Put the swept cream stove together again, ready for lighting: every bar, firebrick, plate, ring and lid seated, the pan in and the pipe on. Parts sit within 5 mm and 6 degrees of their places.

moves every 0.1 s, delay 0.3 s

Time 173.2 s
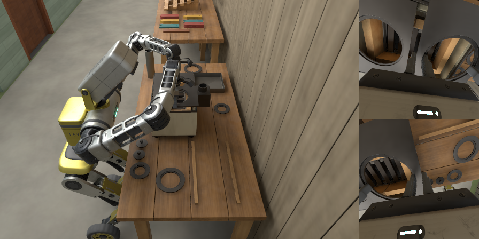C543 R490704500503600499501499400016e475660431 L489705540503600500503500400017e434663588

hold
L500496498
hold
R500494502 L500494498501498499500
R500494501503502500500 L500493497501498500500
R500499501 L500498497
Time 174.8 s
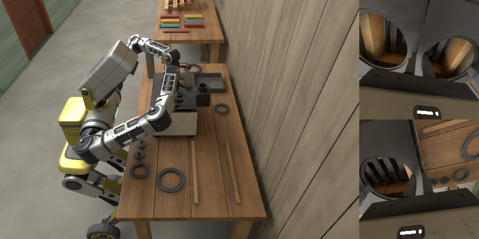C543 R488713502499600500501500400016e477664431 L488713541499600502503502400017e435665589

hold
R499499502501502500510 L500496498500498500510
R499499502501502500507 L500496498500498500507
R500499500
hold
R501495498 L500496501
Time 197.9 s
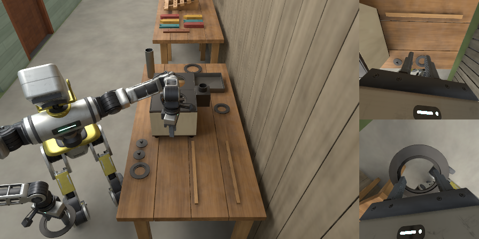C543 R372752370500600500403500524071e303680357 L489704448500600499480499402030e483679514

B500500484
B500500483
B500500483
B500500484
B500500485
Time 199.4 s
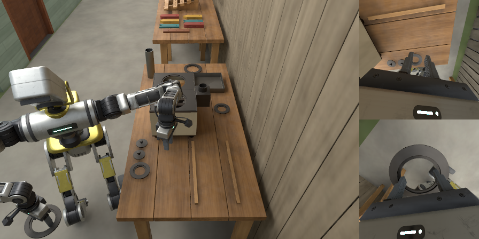C543 R358753370500600500407500538071e288680366 L485704431500600499466499406030e489679497

B500500492
B500500490
B500500488
B500500487
B500500486
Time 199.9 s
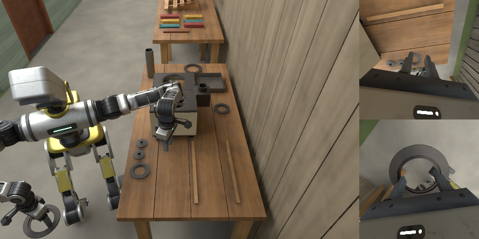C543 R356752370500600500408500540071e286680368 L484704428500600499464499407030e489679494

B500500484
B500500483
B500500483
B500500484
B500500484
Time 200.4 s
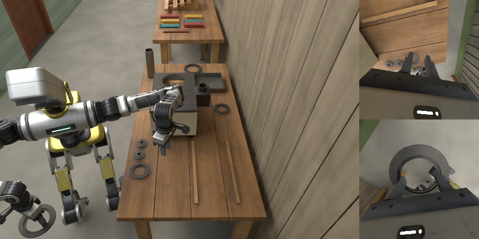C543 R350752370500600500411500545071e280680372 L482704421500600499459499409030e490679486

B500500485
B500500486
B500500488
B500500490
B500500492
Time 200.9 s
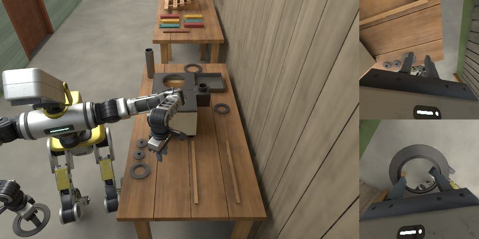C543 R344752371500600500413500550071e274680377 L479704414500600499454499411030e491679479

B500500494
B500500497
B500500498
B500500494
B500500486
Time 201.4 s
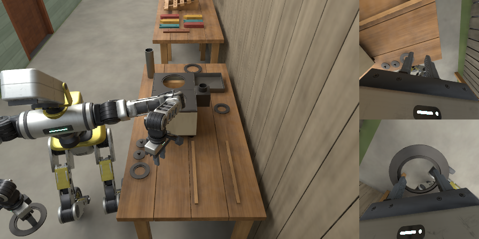C543 R342753372500600500415500552071e272680380 L477704411500600499451499413030e491679475

B500500480
B500500478
B500500480
B500500484
B500500491
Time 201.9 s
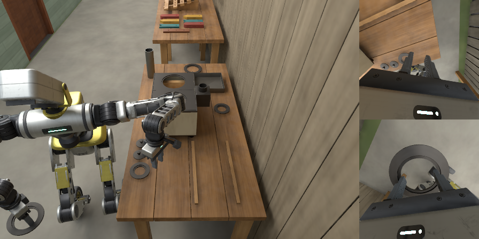C543 R337753373500600500417500556071e267680385 L474704405500600499447499415030e492679468

hold
B498500501
B497500500
B495500499
B494500499
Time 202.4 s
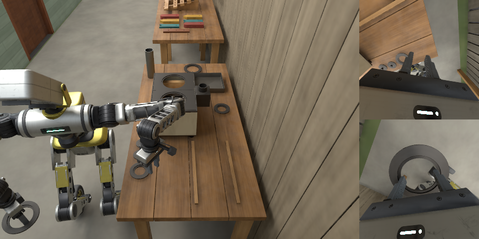C543 R333753374500600500420500559071e265680388 L472704401500600500444499417030e492679464

B493500499
B492500499
B491500498
B490500498
B490500498
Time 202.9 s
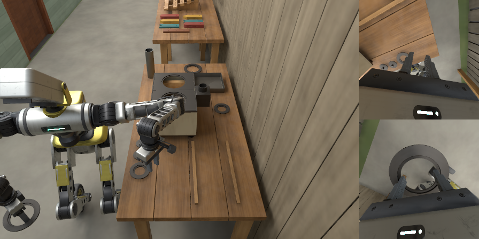C543 R333753377500600500420500560071e264680392 L471704404500600499444499417030e491679467

B490500498
B490500498
B490500498
B491500498
B492500499
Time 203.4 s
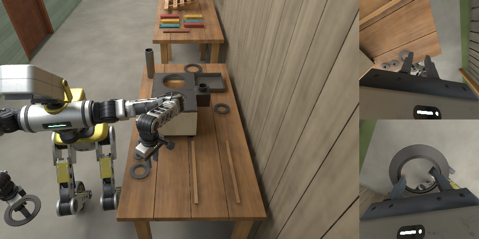C543 R331753383500600500420500560071e263680398 L470704409500600499443499418030e490679472

B493500499
B494500499
B495500499
B497500499
hold
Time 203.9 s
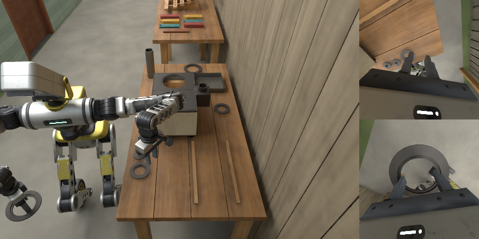C543 R330752388500600500421500561071e262680403 L469704412500600499443499418030e490679475

B499500500
B498500500
B497500500
B496500499
B494500499
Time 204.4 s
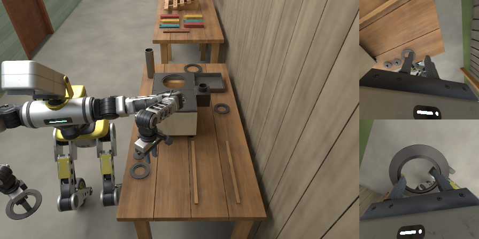C543 R330753389500600500421500561071e261680404 L469704413500600499443499418030e489679476

B493500499
B492500499
B491500498
B491500498
B490500498
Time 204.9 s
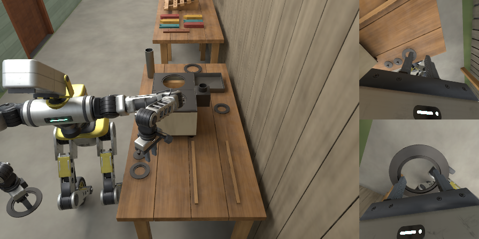C543 R329753392500600500421500561071e261680407 L468704416500600499442499418030e489679479

B490500498
B490500498
B490500498
B490500498
B491500498
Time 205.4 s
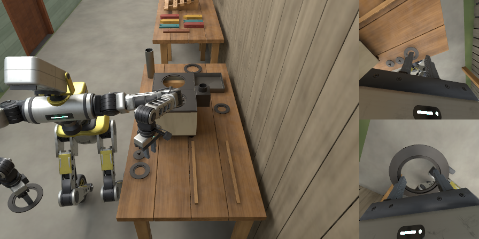C543 R328752397500600500421500562071e259680414 L467704420500600499442499419030e488679483

B492500499
B493500499
B494500499
B495500499
B497500499
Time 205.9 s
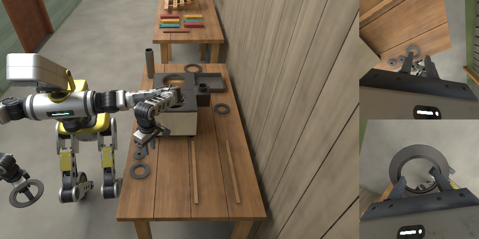C543 R326752403500600500422500562071e258680419 L466704425500600499441499419030e488679487

B498500500
hold
B499500500
B498500499
B496500499
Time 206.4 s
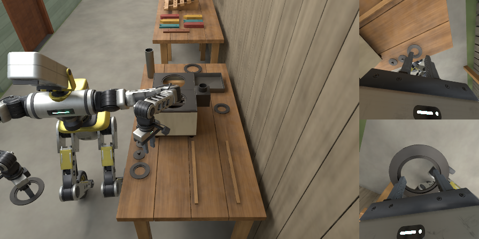C543 R326752404500600500422500562071e258680421 L465704426500600499441499419030e488679489

B494500499
B493500499
B492500498
B491500498
B491500498
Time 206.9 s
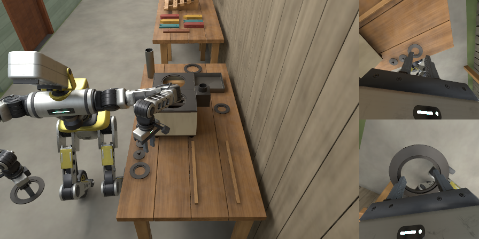C543 R326753406500600500422500563071e258680423 L465704428500600499441499419030e487679491

B490500499
B490500498
B490500498
B490500498
B490500499
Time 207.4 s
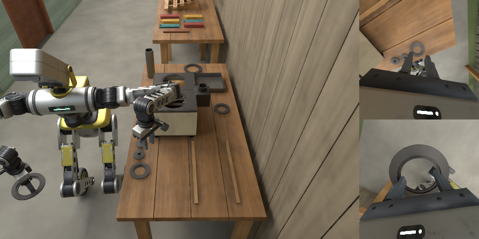C543 R324752412500600500422500563071e257680429 L464704433500600499440499420030e487679495

B491500498
B492500498
B493500499
B494500499
B496500499
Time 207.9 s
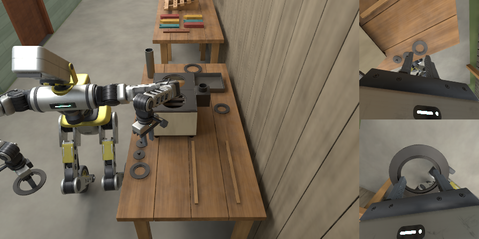C543 R323752417500600500423500564071e255680435 L463704437500600499440499420030e486679499

B497500499
hold
hold
B499500500
B497500500
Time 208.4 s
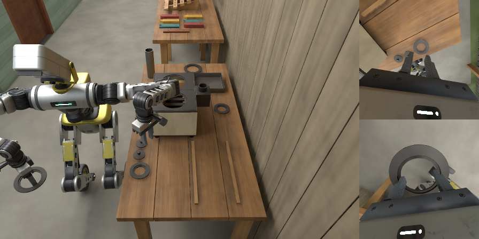C543 R323753420500600500423500564071e255680438 L462704439500600499439499421030e486679501

B495500499
B494500499
B493500499
B492500499
B491500498
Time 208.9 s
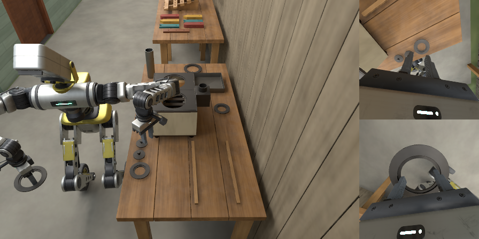C543 R322752421500600500423500564071e255680440 L462704440499600499439499421030e486679502

B490500498
B490500498
B490500498
B490500498
B490500498
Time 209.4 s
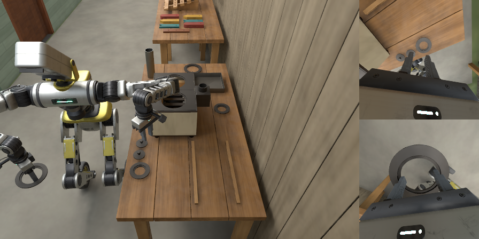C543 R321752427500600500424500565071e254680445 L461704445500600499439499421030e485679507

B491500498
B491500499
B492500499
B493500499
B494500499
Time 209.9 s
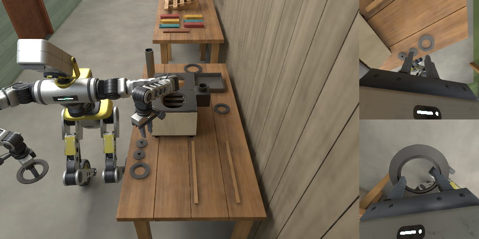C543 R320752432500600500424500565071e253680451 L460704449500600499438499421030e485679511

B495500499
B497500499
hold
B499500500
hold
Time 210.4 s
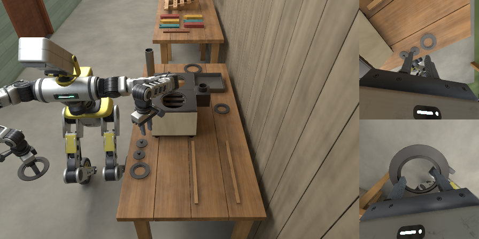C543 R320752435500600500424500565071e252680455 L460704452500600499438499422030e484679514

B497500499
B496500499
B494500499
B493500499
B492500499
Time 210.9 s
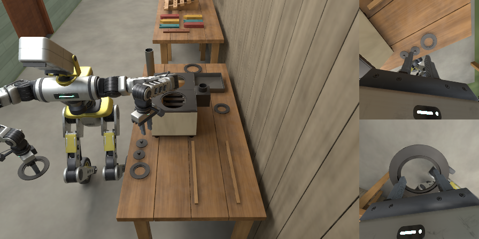C543 R319753437500600500424500566071e252680456 L460704453499600499438499422030e484679514

B491500498
B490500498
B490500498
B490500498
B490500498
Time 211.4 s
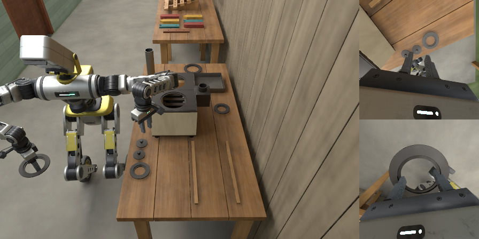C543 R319753441500600500425500566071e251680461 L459704456499600500437499422030e484679518

B490500498
B491500498
B491500499
B492500499
B493500499
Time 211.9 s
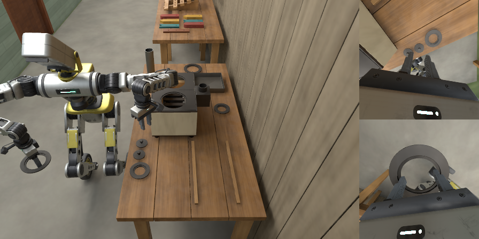C543 R318752447500600500425500567071e251680467 L458704462500600499437499423030e483679523

B494500499
B495500499
B497500499
B498500499
hold
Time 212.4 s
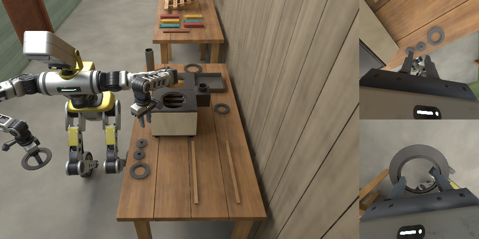C543 R317752451500600500426500567071e250680471 L457704465499600499436499423030e483679526

B499500500
B498500500
B496500499
B494500499
B493500499
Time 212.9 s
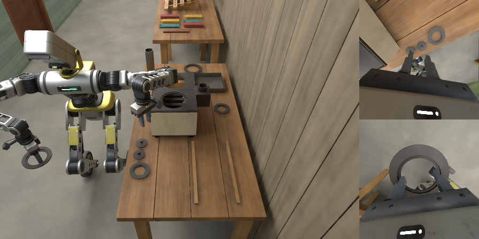C543 R317753452500600500426500567071e250680472 L457704466499600500436499423030e483679527

B492500499
B491500498
B491500498
B490500498
B490500498
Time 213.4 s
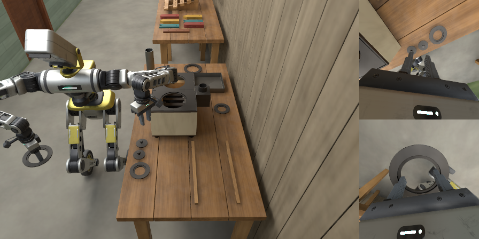C543 R316753456500600500426500567071e249680477 L457704469499600500436499423030e483679530

B490500498
B490500498
B490500499
B491500499
B492500498
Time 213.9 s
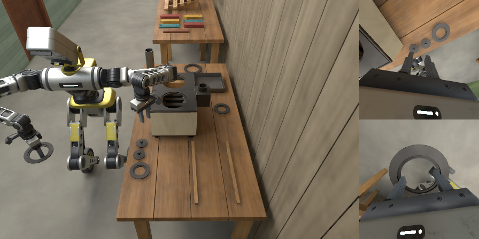C543 R315753461500600500426500568071e249680483 L456704473499600500435499424030e482679534

B493500498
B494500499
B495500499
B496500499
hold
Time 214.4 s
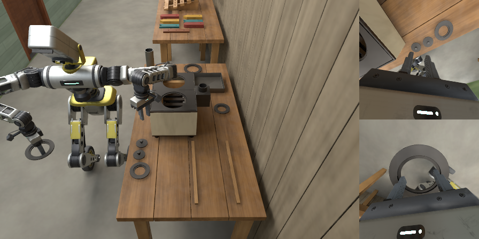C543 R315752466500600500427500568071e248680488 L455704477499600499435499424030e482679538

hold
B499500500
B497500500
B496500499
B495500499
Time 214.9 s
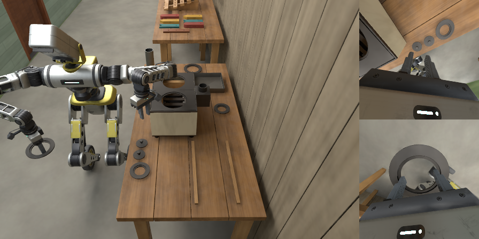C543 R314753467500600500427500568071e248680489 L455704478499600500435499424030e482679539

B493500499
B492500499
B491500498
B491500498
B490500498
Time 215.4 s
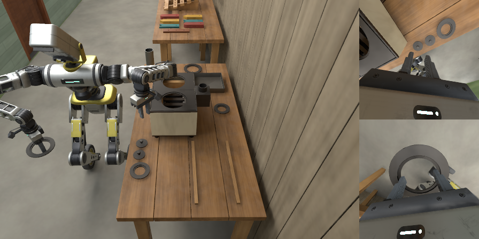C543 R314753470500600500427500569071e248680493 L455704481499600500435499424030e482679542

B490500498
B490500498
B490500498
B490500499
B491500499
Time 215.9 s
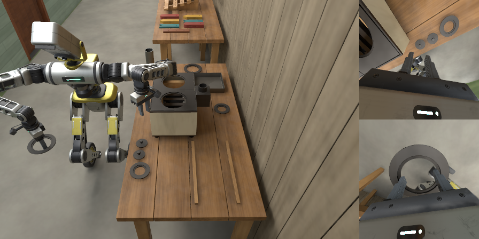C543 R313752477500600500428500569071e247680499 L454704486499600500434499425030e482679546

B492500498
B493500498
B494500499
B495500500
B497500499
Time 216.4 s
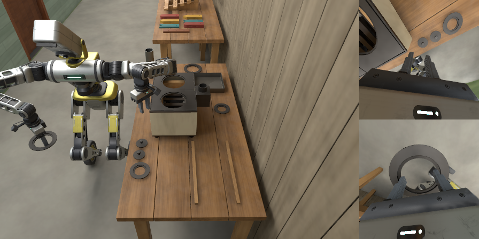C543 R313752482500600500428500570071e246680505 L453704490499600499433499425030e481679550

B498500499
hold
B499500500
B498500500
B496500500
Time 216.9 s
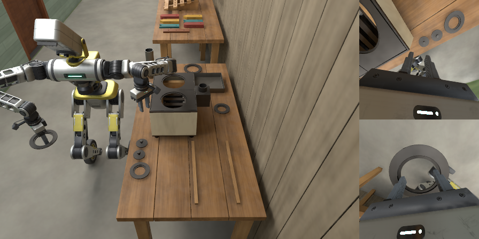C543 R312753483500600500428500570071e246680506 L453704491499600500433499426030e481679551

B494500499
B493500498
B492500498
B491500499
B491501499
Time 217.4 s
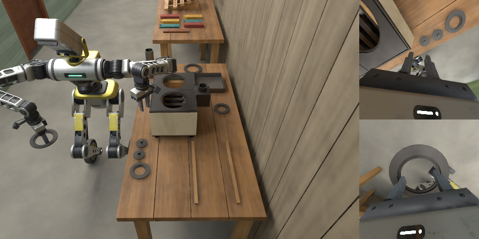C543 R312752485500600500429500570071e246680509 L453704493499600500433499426030e481679553

B490501498
B490500498
B490499498
B490500498
L500500500 B490500498
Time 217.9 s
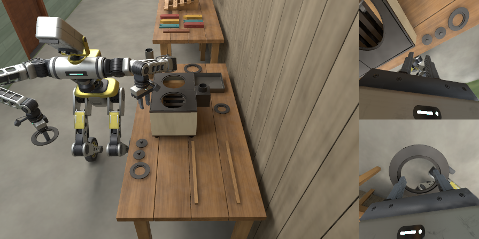C543 R312753491500600500429500570071e246680515 L453704498499600500433499426030e481679558

B491500498
B492500499
B493500499
B494500499
B495500499
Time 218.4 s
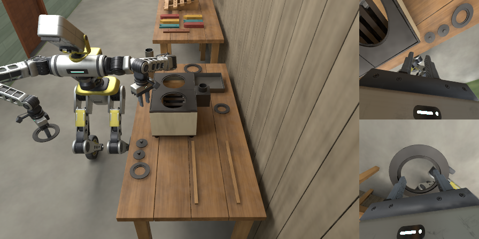C543 R311752496500600500429500571071e245680521 L452704502499600499432499427030e481679562

B496500499
hold
B499500500
B496500499
B492500498
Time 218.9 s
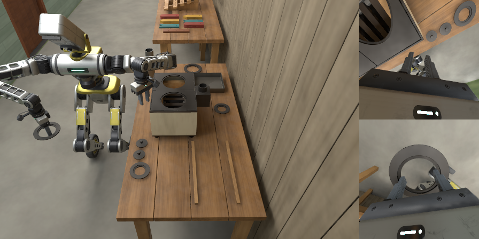C543 R311752499500600500430500571071e245680524 L452704505499600499432499427030e481679564

B492500499
hold
B499500501
B500500503
B500500506
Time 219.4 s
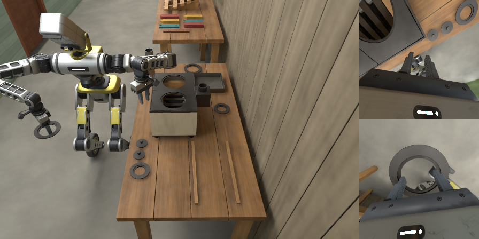C543 R310752502500600500430500571071e245680527 L451704507499600499432499427030e481679567

B500500509
B499500510
B499500512
B499500513
B499500515
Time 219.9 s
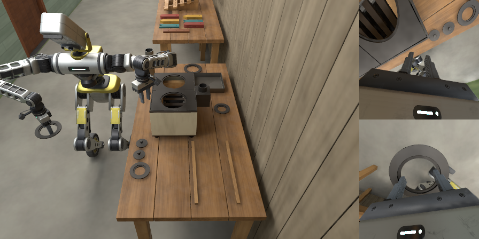C543 R312753501500600500428500570071e247680524 L453704509499600500433499426030e481679570

B499500516
B499500516
B499500516
B498500517
B498500517
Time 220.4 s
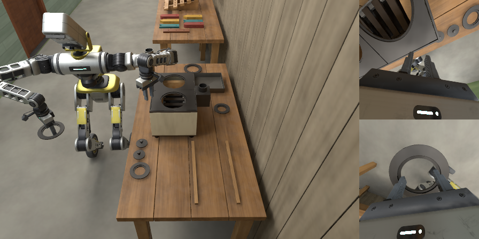C543 R317752500500600500425500566071e251680519 L457704516499600499437499422030e482679578

B499500516
B499500515
B499500514
B499500513
B499500511
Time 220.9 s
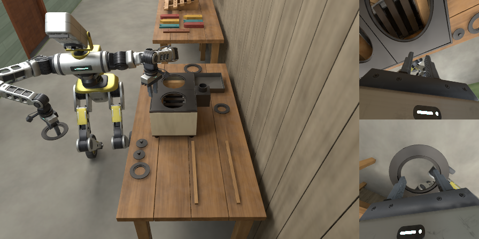C543 R324753498500600500420500561071e255680513 L462704524500600499443499418030e483679587

B499500509
B499500507
B500500505
B500500503
hold
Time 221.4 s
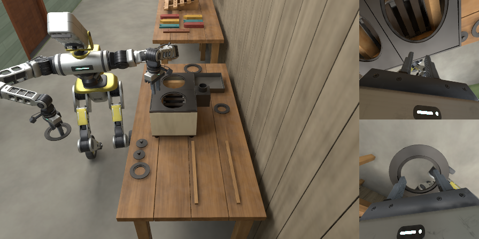C543 R327752498500600500418500557071e258680510 L465704528500600499446499416030e483679592

B500500502
B500500505
B499500507
B499500509
B499500511
